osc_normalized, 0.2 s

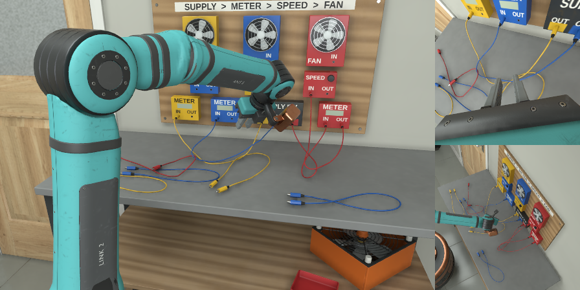R 743 70 139, 28 59 -75, 86 -50 -8, 24. Camera -182 -471 499, 76 53 -37, 57 -82 -2

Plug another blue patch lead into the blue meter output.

[-0.136, -0.308, -0.052, -0.007, -0.022, 0.306, 0.57]
